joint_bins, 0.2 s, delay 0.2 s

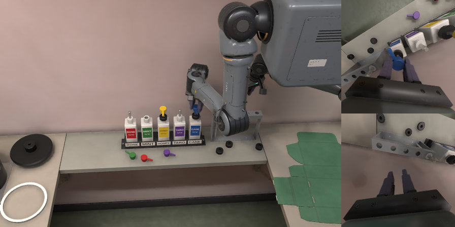R joints 7 7 -58 97 -5 -82 40, 336 69 286, 24 11 -96, -39 92 0, 24. L joints -19 -4 19 106 -37 -86 -20, 300 304 237, 0 0 -100, 61 79 0, 31. Torso joints 764. Base. Camera -850 507 1336, 71 -5 -70, -7 -100 1

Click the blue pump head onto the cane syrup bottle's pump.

128 128 128 128 128 128 128 66 126 132 124 125 130 133 131 0 128 128 128 128
